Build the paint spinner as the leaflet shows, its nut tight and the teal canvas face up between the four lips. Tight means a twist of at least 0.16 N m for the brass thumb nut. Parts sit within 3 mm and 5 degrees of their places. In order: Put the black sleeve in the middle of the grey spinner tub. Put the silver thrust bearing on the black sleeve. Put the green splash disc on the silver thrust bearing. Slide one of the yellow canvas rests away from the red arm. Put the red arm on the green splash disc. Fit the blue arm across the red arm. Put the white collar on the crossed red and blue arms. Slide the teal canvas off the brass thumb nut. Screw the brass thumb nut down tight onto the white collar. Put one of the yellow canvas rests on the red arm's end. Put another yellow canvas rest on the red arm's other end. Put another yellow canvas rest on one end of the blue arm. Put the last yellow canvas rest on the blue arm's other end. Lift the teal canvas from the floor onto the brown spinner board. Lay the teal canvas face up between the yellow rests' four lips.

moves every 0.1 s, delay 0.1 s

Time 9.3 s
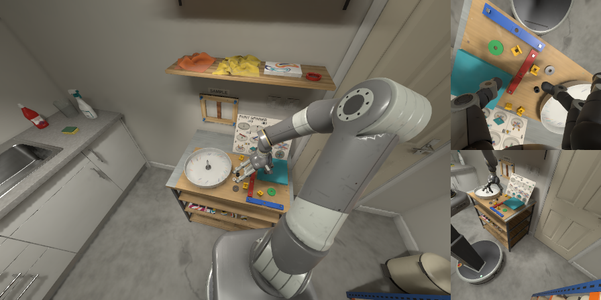C547 R545681373498600499404497473074t500441676i530625657m500539669r470625657e569539312

R493510508501489501500t500511494m500497497
R493510508501490500500t500512489m500496499
R492511508500490500500t500512485m500496500
R493511508500489501500t500513486
R493511508500489501500t500510491
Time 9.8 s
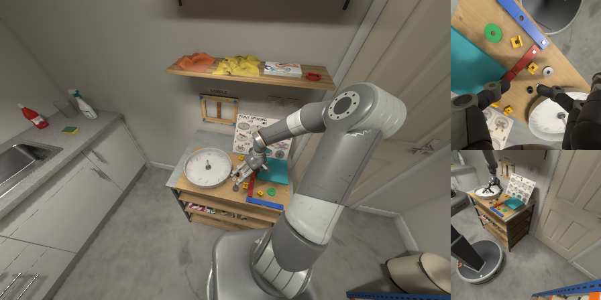C547 R540687378497600498411497454047t500459667i530625657m500529660r470625657e571545319

R493510508500490500500t500507496
R493510509500490500500t500498504i500500501m500497499r500499501
R492511508500489501500t500498504i500495504m500491496r500495504
R493511508500489501500t500501500i500499500m500501500r500501500
R493510508499490500500t500504497i500501499m500503501r500501499
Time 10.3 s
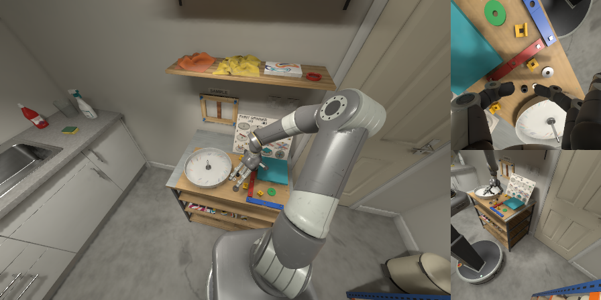C547 R536693382496600497423495436034t500466660i530624657m500524659r470623658e572551327

R492510508499490500500i500503497
R492511508500489500500t500503499
R493511508500489501500i500505496
R493510508500490501500i500505496
R493510509500490500500
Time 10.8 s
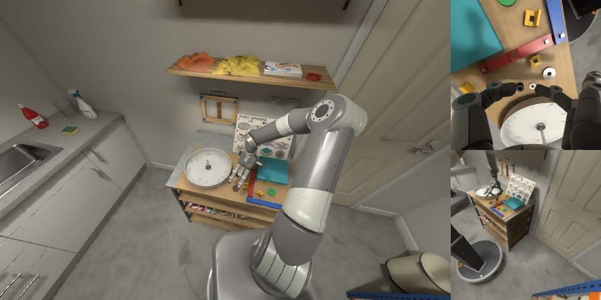C547 R532700387496600495438493422033t500470658i530619662m500527660r470624657e572559334

R493511508500489500500i500503497
R492511508500489500500
R493511508500490500500
R493510509500490500500i500501499
R492510508500489501500
